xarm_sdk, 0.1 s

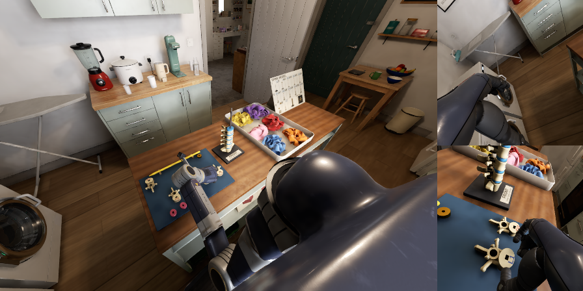R 452 -271 898, 29 -5 -96, -16 -99 0, 30, tips 16 15 107, 16 78 107, 6 43 75, -10 40 67, -21 40 59. L 494 349 1273, 0 0 -100, -100 0 0, 96, tips 15 12 123, 21 -106 124, 4 -106 125, -13 -107 122, -28 -104 102. Base. Head -40 45. Camera 94 -52 1536, 54 -46 -70, -64 -76 0
right.set_servo_cartesian([451.7, -270.5, 898.3, -179.9, -16.9, -9.2])
right.set_gripper_position(270)
right.move_thumb(15.7, 15.4, 107.0)
right.move_index(15.9, 78.4, 107.2)
right.move_middle(6.4, 43.4, 74.5)
right.move_ring(-9.6, 39.9, 66.6)
right.move_little(-20.9, 39.5, 59.5)
left.set_servo_cartesian([494.2, 348.5, 1273.4, 179.9, -0.1, -90.0])
left.set_gripper_position(850)
left.move_thumb(15.1, 12.0, 123.1)
left.move_index(21.1, -105.7, 124.2)
left.move_middle(4.0, -106.2, 125.3)
left.move_ring(-12.5, -106.9, 121.5)
left.move_little(-28.1, -104.4, 102.2)
base.move(0.0, 0.0, 0.0)
head.move(-40.1, 44.6)

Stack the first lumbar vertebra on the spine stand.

right.set_servo_cartesian([452.0, -270.9, 889.4, -179.9, -16.9, -9.2])
right.set_gripper_position(271)
right.move_thumb(15.6, 15.4, 107.3)
right.move_index(15.9, 78.6, 107.9)
right.move_middle(6.4, 43.7, 74.3)
right.move_ring(-9.6, 39.9, 66.7)
right.move_little(-21.2, 39.6, 59.3)
left.set_servo_cartesian([494.3, 348.4, 1273.4, 179.9, -0.1, -90.0])
base.move(0.0, 0.1, 0.0)
head.move(-40.0, 44.6)
